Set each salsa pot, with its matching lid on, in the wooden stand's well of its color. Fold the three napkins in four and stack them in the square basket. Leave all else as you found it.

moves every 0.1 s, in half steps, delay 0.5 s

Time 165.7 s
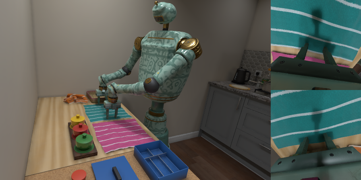C516 R444633569500600500410500457051e486565626 L470633510500600500590501543050e528556473

R500504500
hold
hold
R500504500500500500496 L500504500502498500494
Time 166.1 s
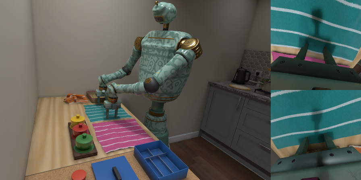C516 R443634569500600500410500457050e486565626 L470633510499600499590501543050e528556474

hold
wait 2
R502504500500500500495 L502504498500500500495
hold
R502506500
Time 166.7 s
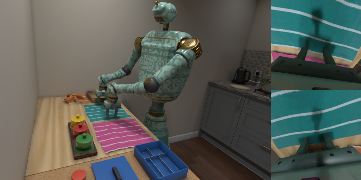C516 R443634569500600500410500457044e486565626 L470633510499600500590501544044e528556474

L502506498
R502504500500500500495 L500506498500500498495
hold
hold
